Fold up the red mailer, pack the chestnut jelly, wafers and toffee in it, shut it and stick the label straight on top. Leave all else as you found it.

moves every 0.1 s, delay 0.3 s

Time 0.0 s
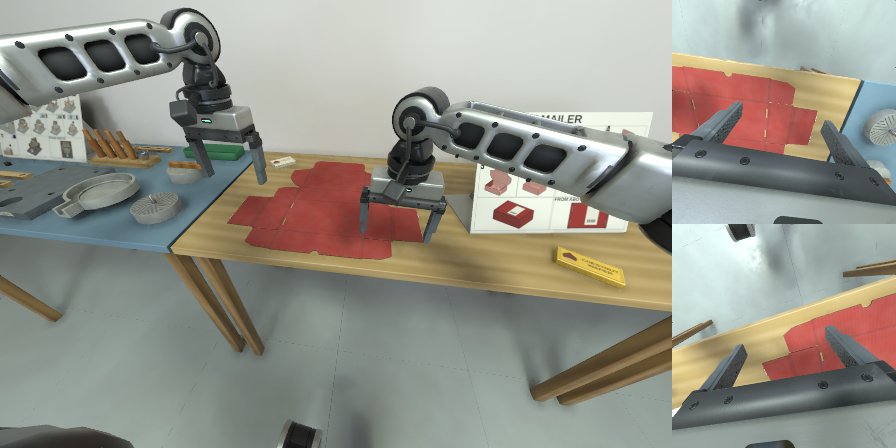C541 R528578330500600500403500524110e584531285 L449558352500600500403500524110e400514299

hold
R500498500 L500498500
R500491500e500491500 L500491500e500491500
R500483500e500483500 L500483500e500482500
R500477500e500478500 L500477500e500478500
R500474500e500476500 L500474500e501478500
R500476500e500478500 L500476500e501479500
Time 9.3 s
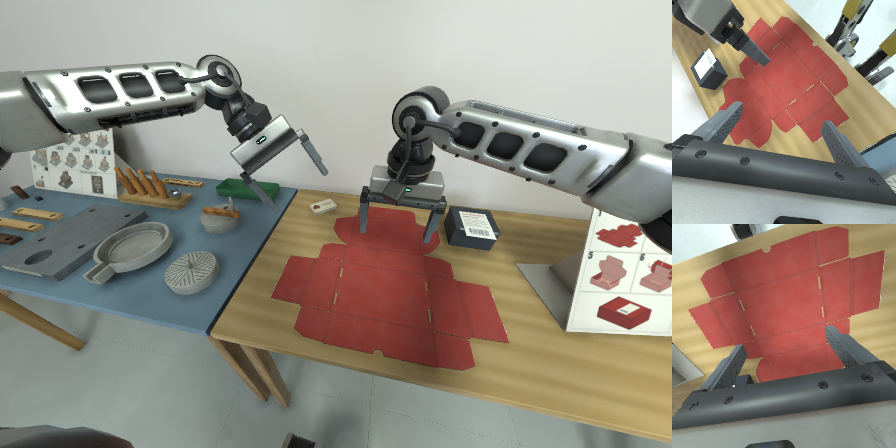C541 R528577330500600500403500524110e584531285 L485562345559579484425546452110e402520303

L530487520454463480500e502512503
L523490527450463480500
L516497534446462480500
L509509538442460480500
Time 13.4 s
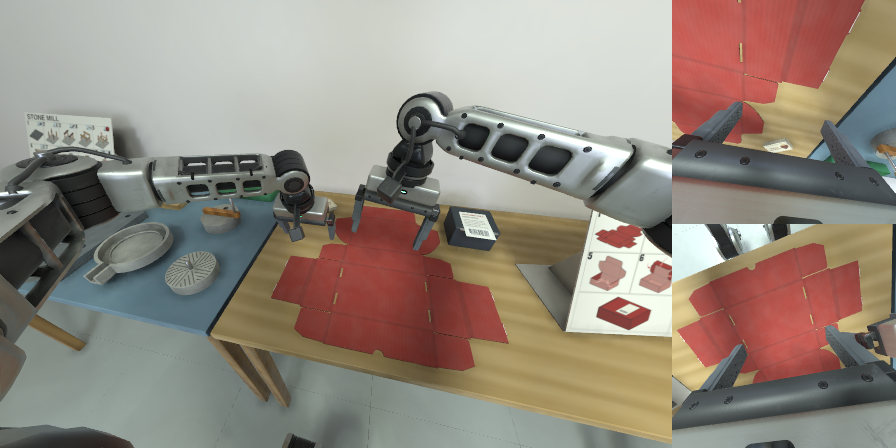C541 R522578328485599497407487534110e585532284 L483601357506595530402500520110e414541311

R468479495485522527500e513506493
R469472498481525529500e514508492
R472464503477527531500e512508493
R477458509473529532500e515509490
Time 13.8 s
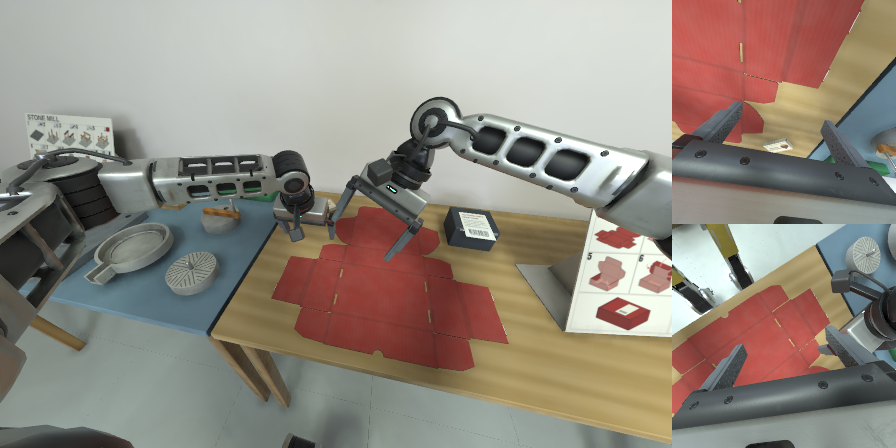C541 R507573325448585491431464562110e590535281 L483601357506595530402500520110e414541311

R485453515469531533500e515508490
R495451524465531534500e515509489
R507450532461532535500e515510488
R519455539458532536500e515512487
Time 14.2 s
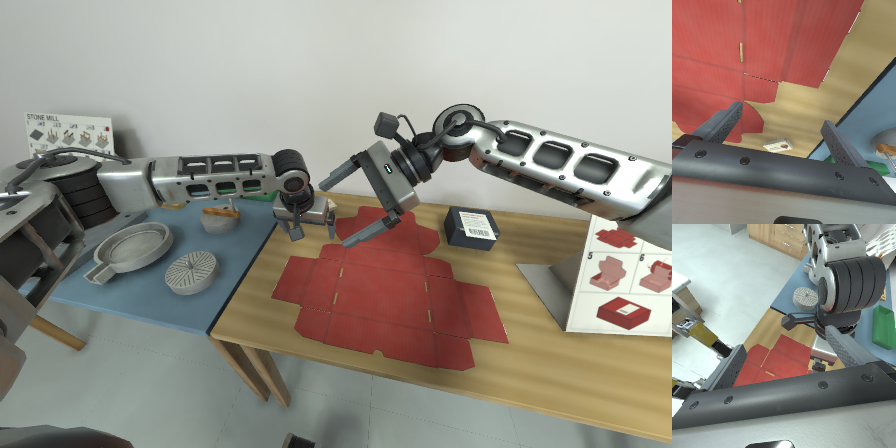C541 R497559326416554495474468591110e594537279 L483601357506595531402500520110e414541311

R531464545455531538500e515512486
R543475549453530539500e515508486
R554489550452530539500e515508485
R561504547451530539500
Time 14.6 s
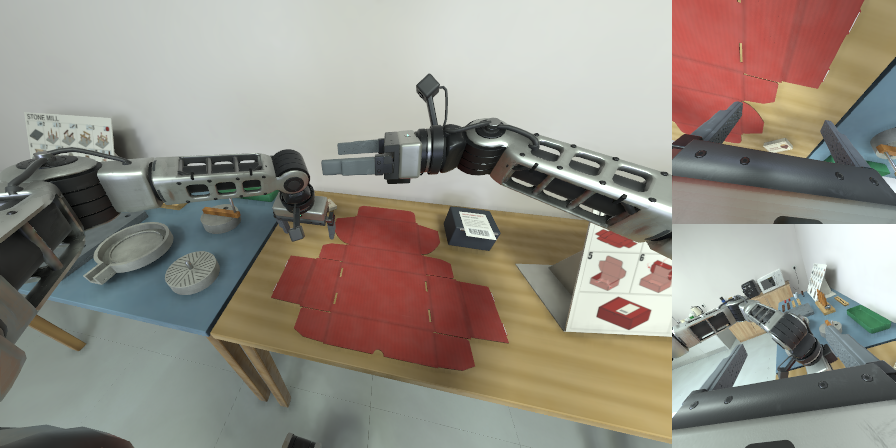C541 R501536342404504528527535589110e602542272 L483601357506595530402500520110e414541311

R565519540450529539500
R567534531451528539500
R565547520452528538500
R561557508453529536500
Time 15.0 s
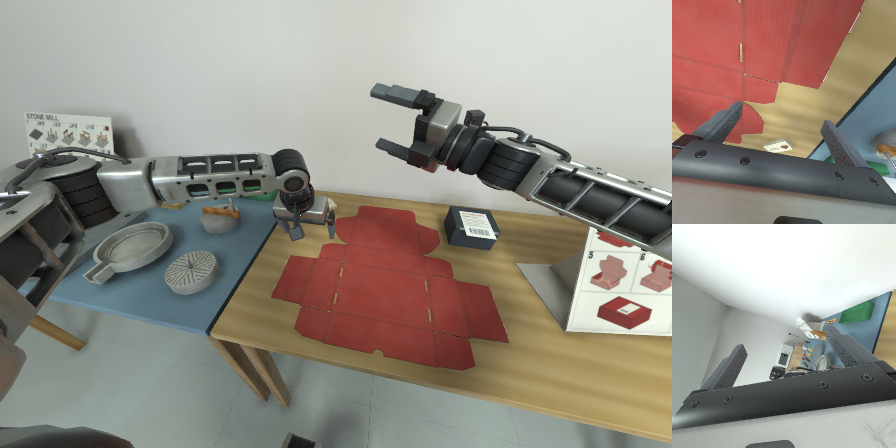C541 R521532360426489567519592536110e607544267 L483601357506595530402500520110e414541311

R554562495455528533500e511503484
R544562488458528530500e508499489
R534558485461528526500e503495497 L500500500
R528553482465529522500e500494502
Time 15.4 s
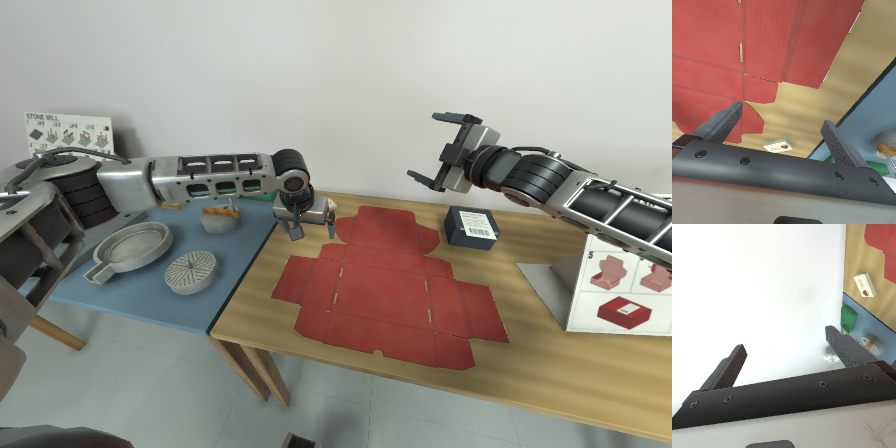C541 R550551369461516591462587469110e612547260 L483601357506595530402500520110e414541311

R525546478469529518500e500493502
R522541474471528515500e499494503
R519535472474527512500e499494503
R516529472477525510500e499494503
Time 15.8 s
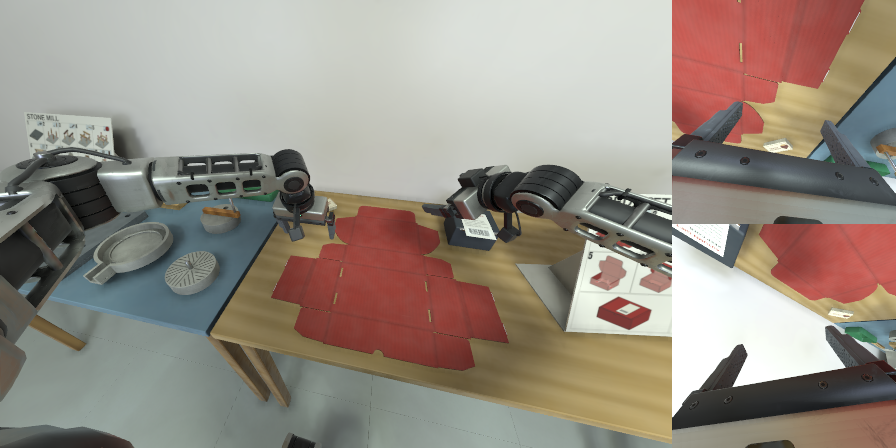C541 R566577362484557581417537458110e614546258 L483601357506595530402500520110e414541311

R514523473480522508500e500495501
R512519474483520505500e499496502
R510515477486517503500e499497502
R508510481488514502500e499497502
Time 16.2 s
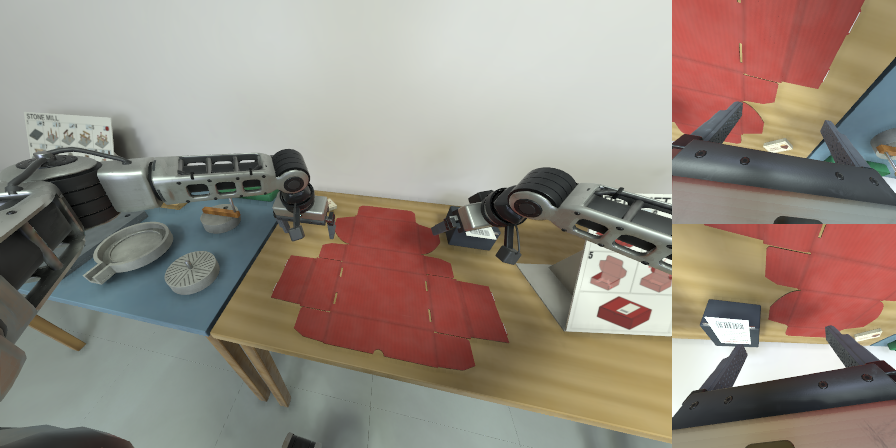C541 R575594349499585553400504491110e614543259 L483601357506595530402500520110e414541311

R506507485491511502500e499498502
R503505490494507501500e499498502
R502503494497503500500
R501500498499501500500
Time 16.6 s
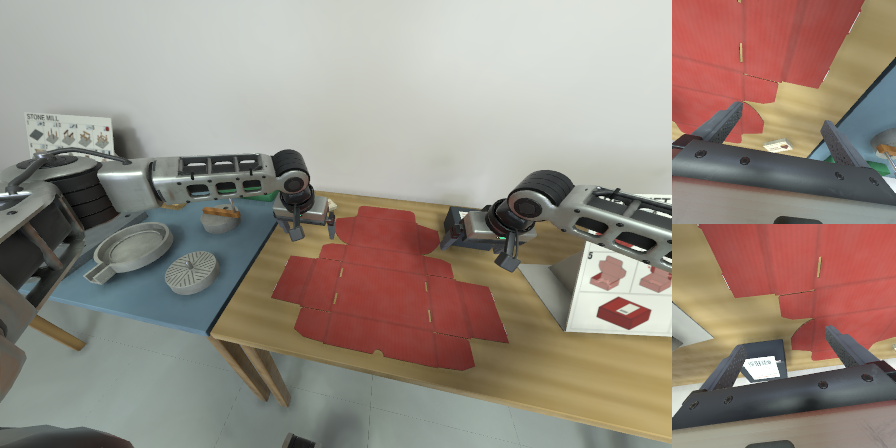C541 R579600339505594535401500515110e614542259 L483601357506595530402500520110e414541311

hold
hold
hold
R499500501
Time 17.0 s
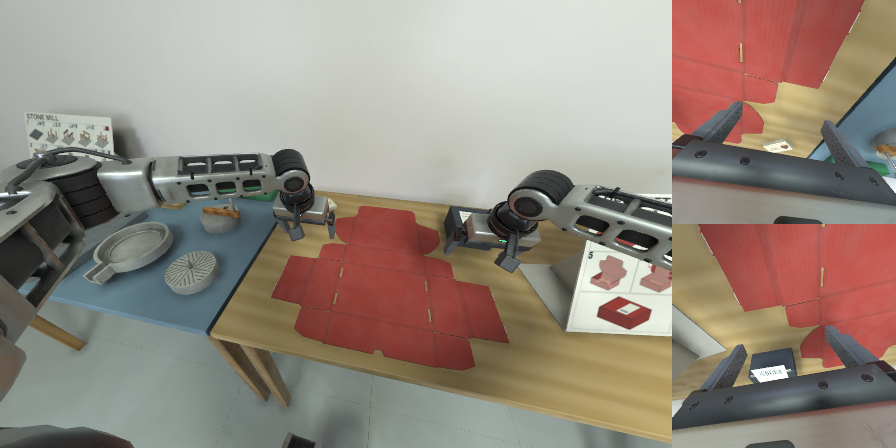C541 R580601337506595530402500520110e614542259 L483601357506595530402500520110e414541311

R499500501500500500460 L500500500500501500460
R499500501500500500460 L500500500500501500460
R500500500500500500460 L500500500500500500460
R500500500500500500460 L500500500500500500460
R501500500500500500460 L500500500500500500460
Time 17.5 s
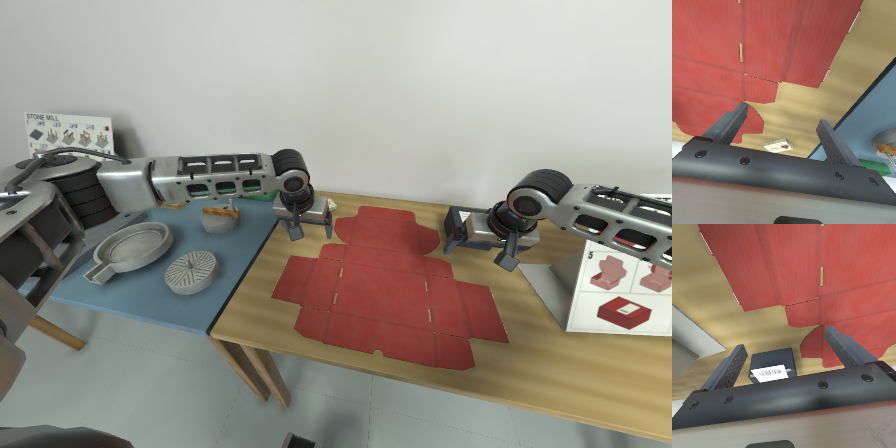C541 R580601337506595530402500520094e614542259 L483601357506595530402500521081e414541311

R500500500500500500460 L500500500500500500471
hold
hold
hold
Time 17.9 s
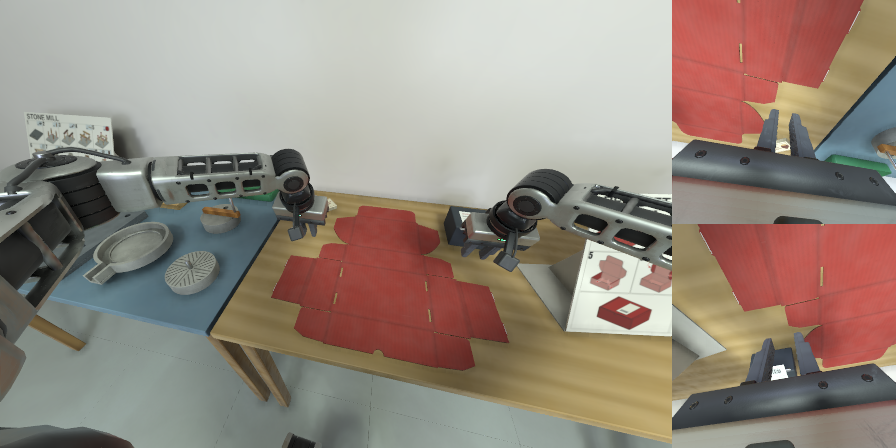C541 R580601338506595530402500520015e614542259 L483601357507595530402500521003e414541311

hold
R503510503 L501510504
R506521507 L501521509
R508532510 L502531512
R508537511 L502536514500501500500
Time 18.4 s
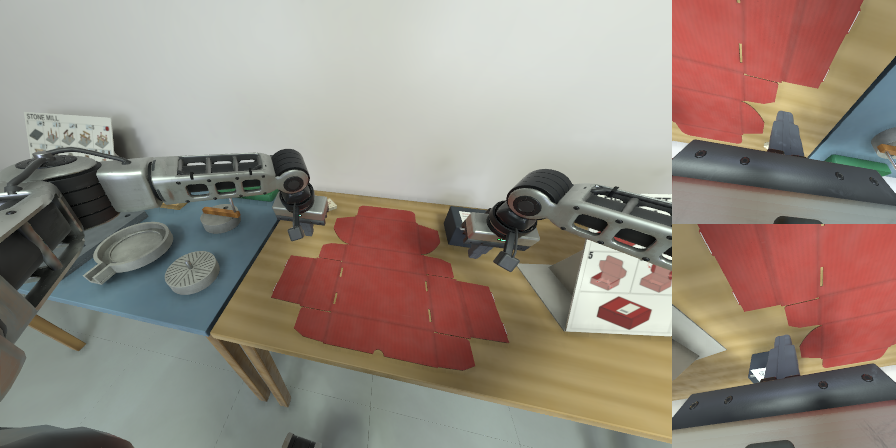C541 R580601338506595531402500520000e614542259 L483601358507595531402500520000e414541311

R506540508 L502540510
R503539504500501500500 L501539506
R501530501 L500530502
R500519500 L500519500
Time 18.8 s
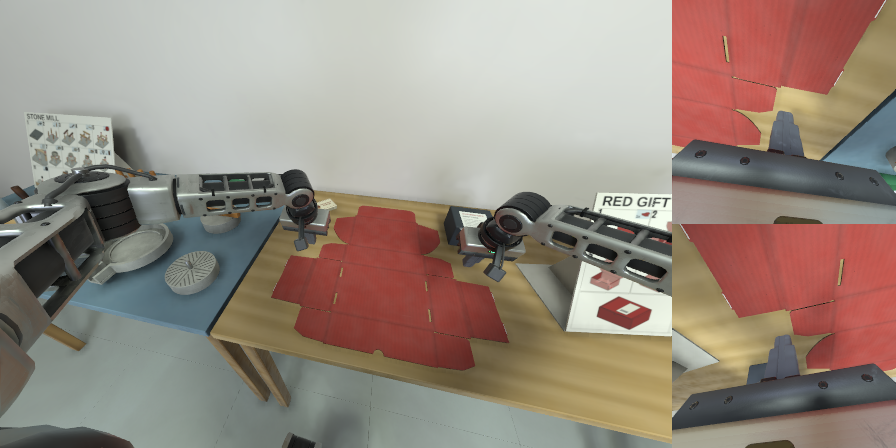C541 R583615342506595530402500520000e611548261 L483615363506595530402500521000e418547312

R499509497e500500500 L500509497
R497504493 L500504492
R494504483 L499504483e493498498
R492504474 L497504473
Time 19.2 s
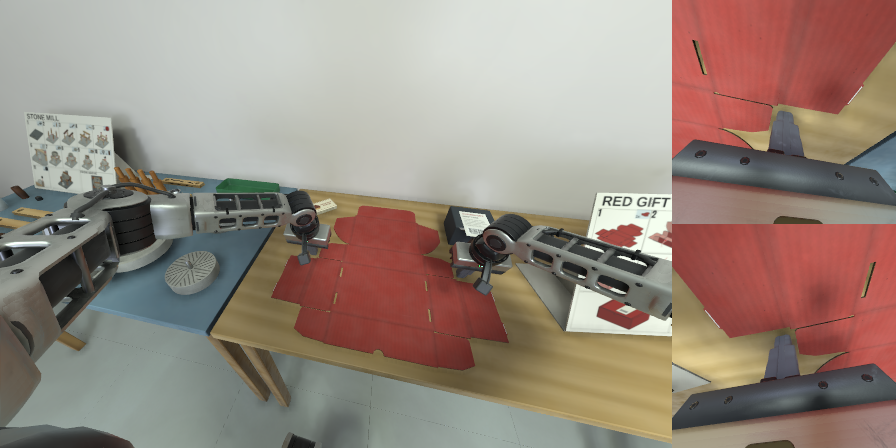C541 R584626343507595531402500521000e609554263 L484626364507595531402500521000e421553312

R492504468 L495504466
R493504468 L494504466
R495504472 L494504472
R496504478 L495504478
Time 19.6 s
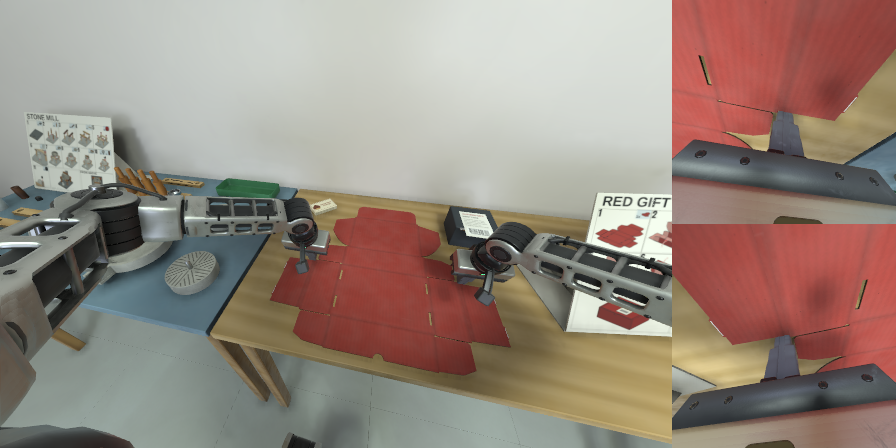C541 R581626334507595531402500521000e613553258 L483626355507594532402500521000e416553310

R498504487 L497504486
hold
hold
hold
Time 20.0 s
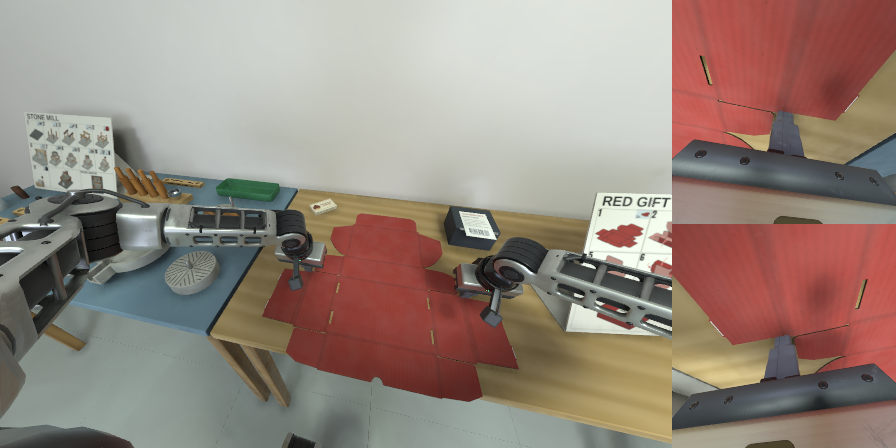C541 R580626327507595532402500521000e615552254 L481626348507595532402500521000e412553308

R500491498 L500488497
R497479499497500500500 L502474494498503502500
R483473501495500501500 L509471478499515504500e498483503
R465478499492500502540 L516482456498528507500e501485504
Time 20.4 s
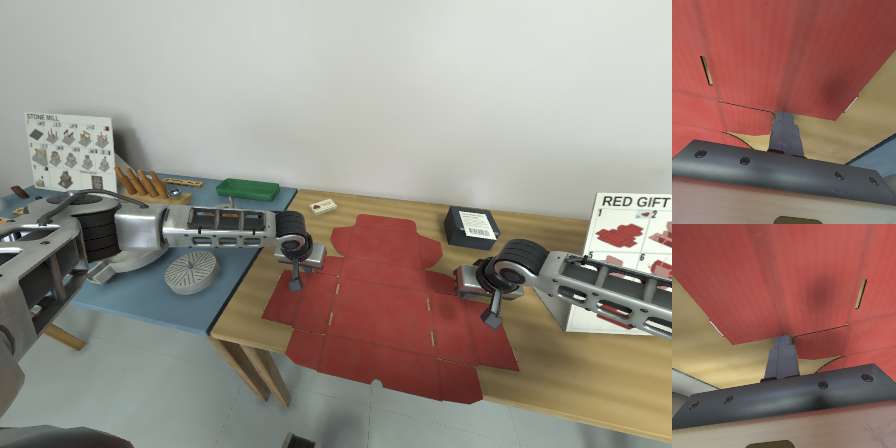C541 R579625326507595530402500521000e616552253 L481625346507595530402500521000e412552308

R455487498489500502540 L519493444498535509500
R450496496488500502540e473498534 L520499440498536509500
R448500495488500503540 L519501439498536509500
R451503495488500503536 L519501440498537509500
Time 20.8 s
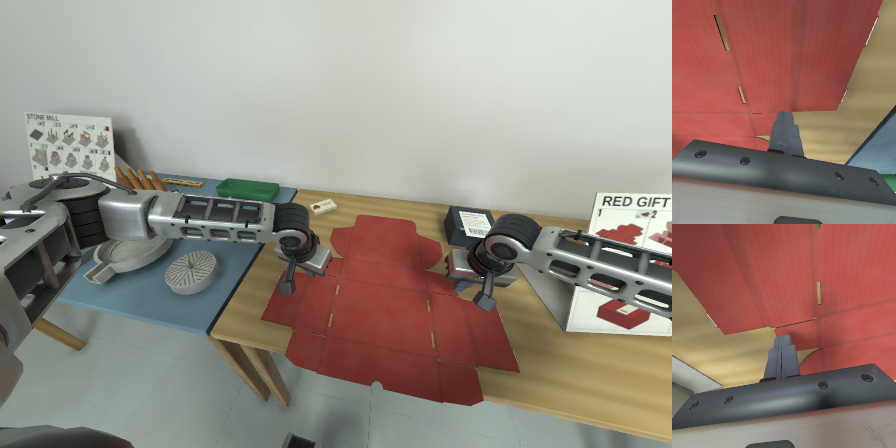C541 R569616326505597522402500521015e614549258 L486616334508596527413494548000e411547309

R461517496490500502500 L520501440498537509500
R473530497493500501500 L520502439498536509500e543502513
R487529498 L519502439498536509500e551502511
R496519499 L518504442499535509500e557505507
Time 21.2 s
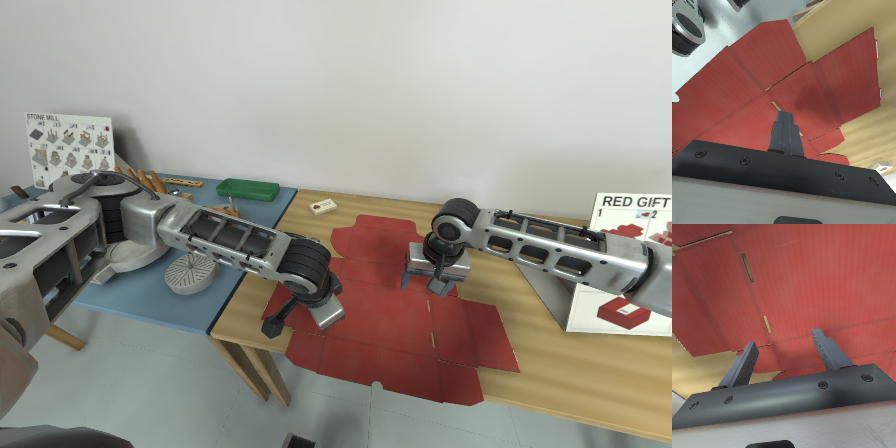C541 R548617324501600504402500521076e601550272 L494616307508598520453486587000e419548312

R500509500 L515518454505529507500
L512534469512521504500
L507539486515511500500
L504535500514503497500
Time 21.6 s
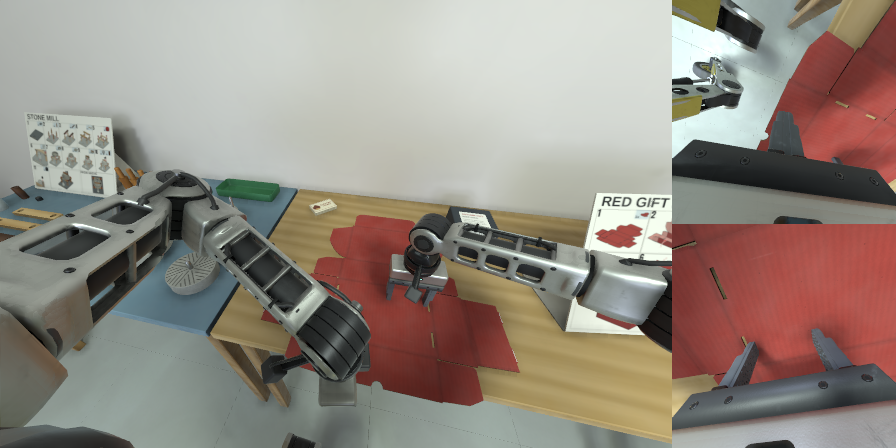C541 R543626324500600500402500521075e594556276 L502618282504598517506483598000e441549317

L503522515511500497500
L504508523507500498500
L503494517504500499500
L501483507
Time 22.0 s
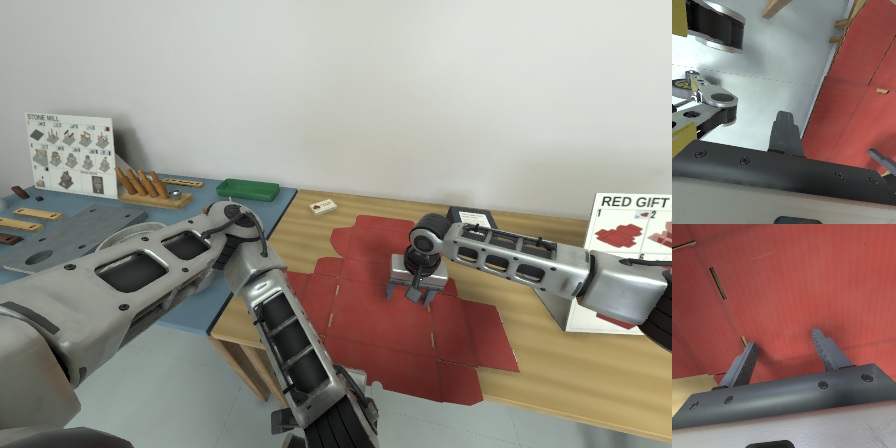C541 R543626324500600500402500521075e594556276 L505634279508592538520461590000e459561312

L502475506e500482506
L502471509
L505469517
R500508499499499500500 L507470524499500500500
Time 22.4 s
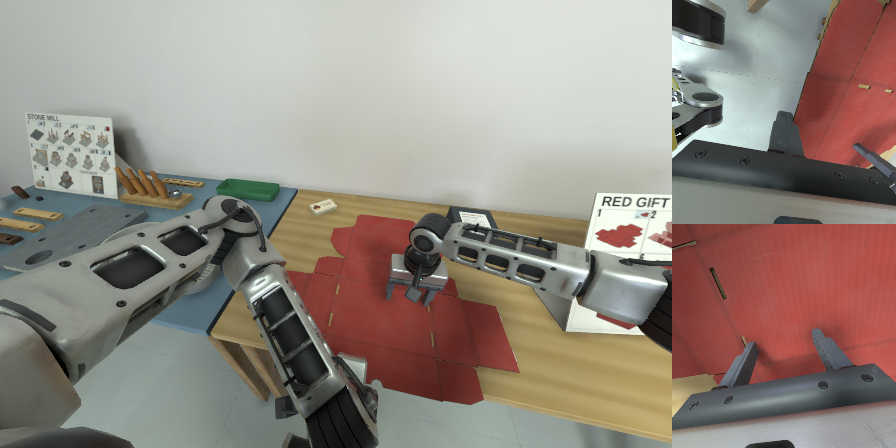C541 R543626324500600500402500521076e594556276 L506630283509591541519458588000e458559313

L508476530494499501500
R500507497 L508483532488499503500
L507490532484500503500
L507498531482500503500
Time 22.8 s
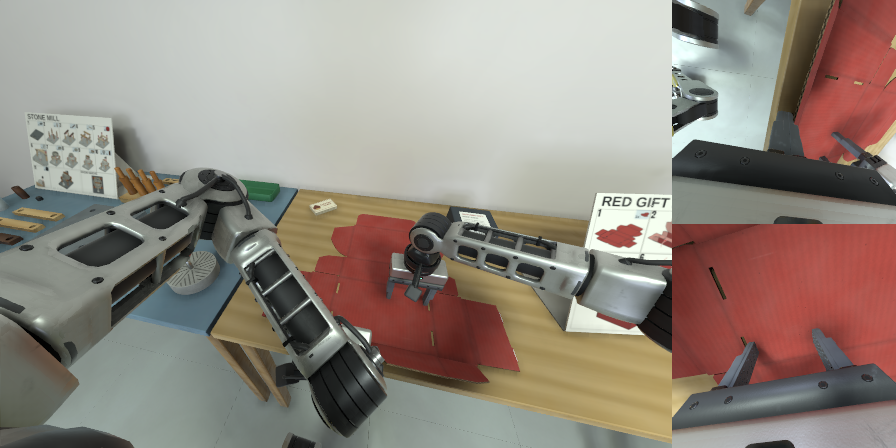C541 R543626325500600500402500521076e594556276 L507618290508592539520460589000e454549317

L507506530483500503500
L506511526485500502500
L504515520488499502500
L503518516492499501500
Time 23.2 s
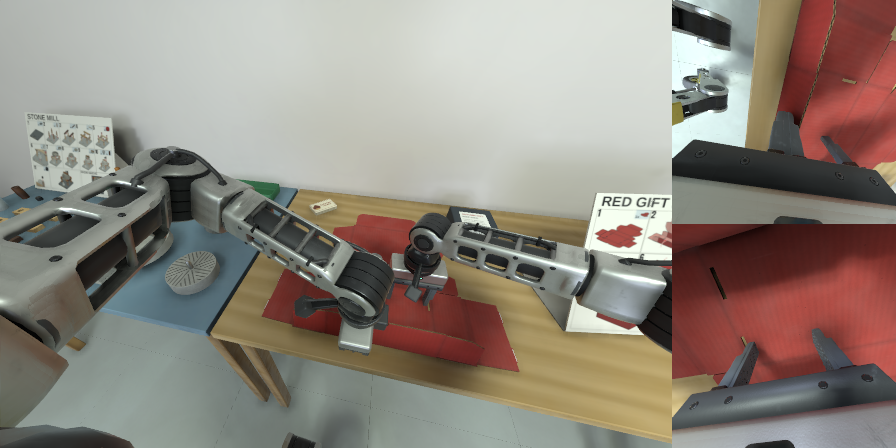C541 R543626325500600501402500521076e594556276 L510615302503599516521484596000e444542318

L502518512496500501500
L501519510
L501518509
hold
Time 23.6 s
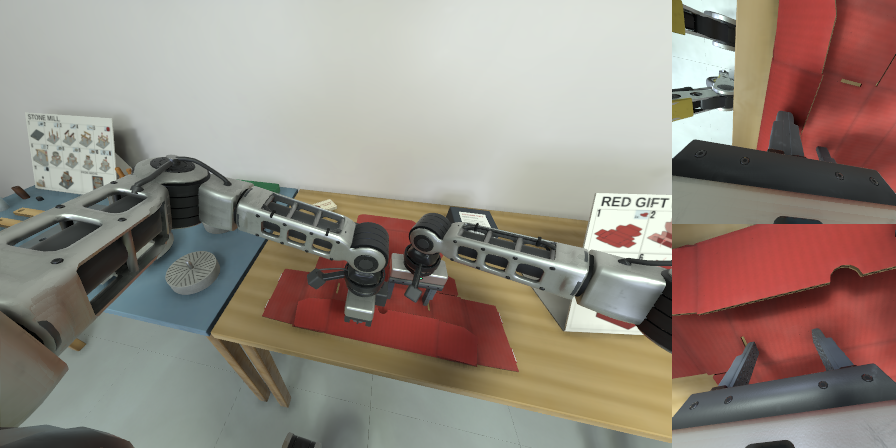C540 R543626325500600501402500521076e594556276 L512619309500600500521500598000e443545318

hold
hold
hold
hold
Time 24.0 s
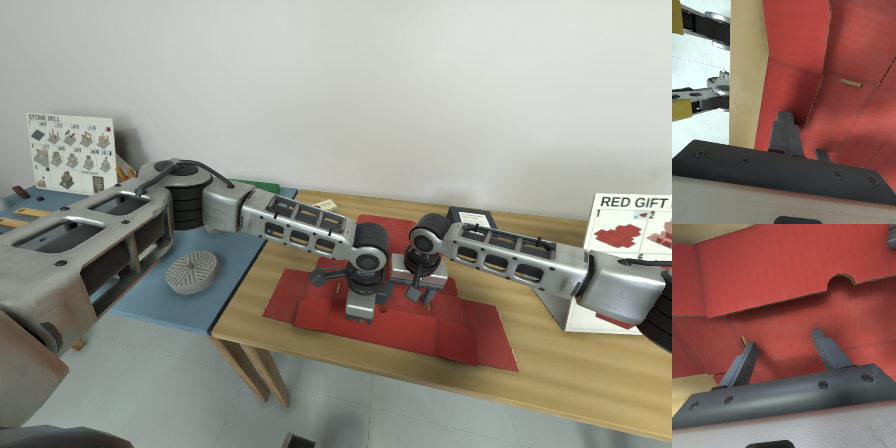C540 R543626325500600501402500521076e594556276 L512621310499600499522501598000e443546318

hold
hold
hold
hold
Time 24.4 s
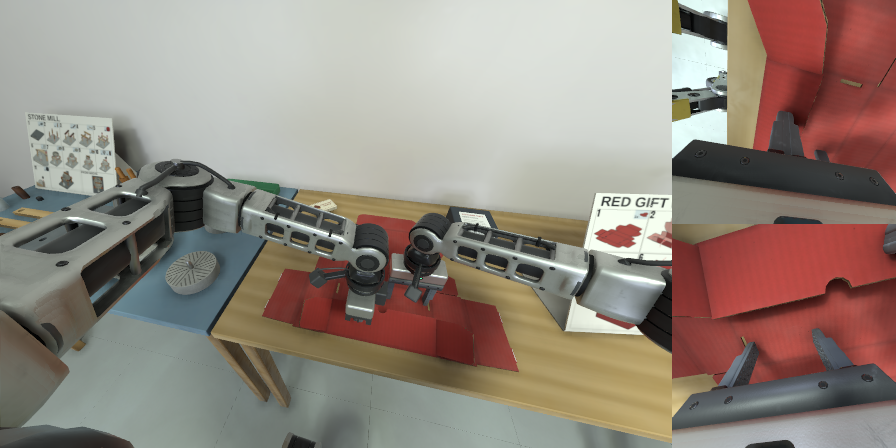C540 R543626325500600501402500521076e594556276 L512621311499600499522501598000e443546318

hold
hold
hold
hold
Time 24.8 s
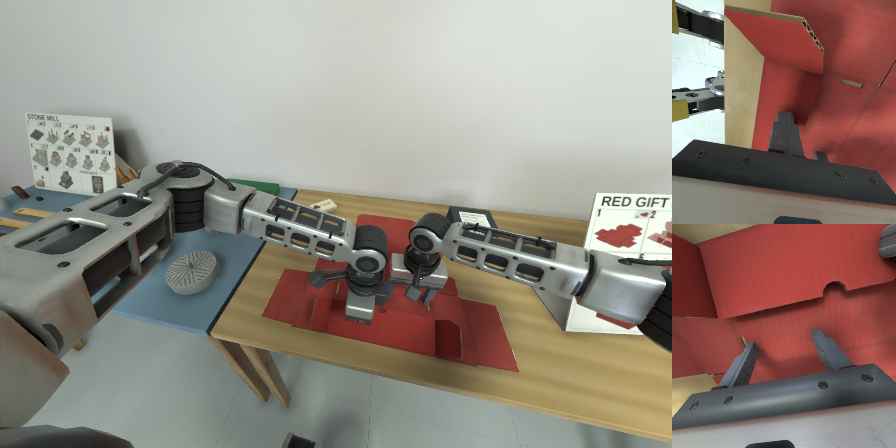C540 R543626325500600501402500521076e594556276 L512622311499600500522500598000e444547318

R506496501499500502500 L500507502
R513486505500500504500
R526484514 L500507502
R535492519
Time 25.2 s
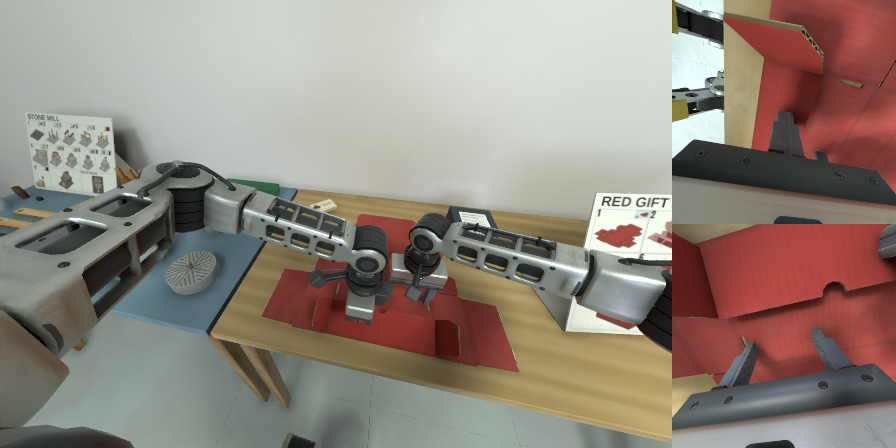C540 R543626324500600500402500521076e594556276 L512622311499600500522500598000e444547318

R540497522
R540500521
R538506520
R531513517
